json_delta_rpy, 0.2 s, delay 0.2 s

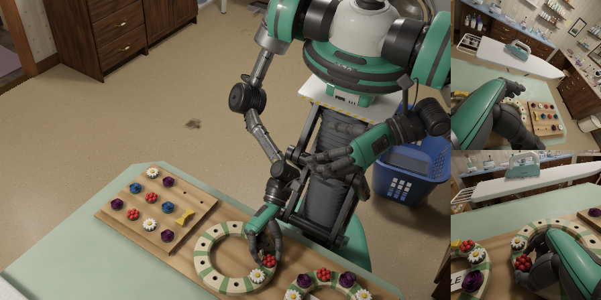R 544 35 46, 40 55 -73, 81 -58 0, 20, tips 17 23 124, 15 70 125, 7 45 63, -10 43 56, -22 42 51. L 432 76 374, -2 -90 -44, -99 -3 12, 96, tips 15 12 123, 21 -106 124, 4 -106 125, -13 -107 122, -28 -104 102. Camera 1141 282 1021, -61 -39 -69, -54 84 1

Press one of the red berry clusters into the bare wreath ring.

{"right": {"position": {"x": 1.7, "y": -8.1, "z": 16.3}, "rotation": {"roll": 0.0, "pitch": 0.0, "yaw": -1.0}, "grip": 0.34, "thumb": {"thumb_x": -0.4, "thumb_y": -2.6, "thumb_z": 0.0}, "index": {"index_x": 0.6, "index_y": 5.7, "index_z": 0.1}, "middle": {"middle_x": 0.0, "middle_y": -1.2, "middle_z": 5.4}, "ring": {"ring_x": 0.0, "ring_y": -0.2, "ring_z": 3.2}, "little": {"little_x": -0.1, "little_y": -0.2, "little_z": 3.1}}}
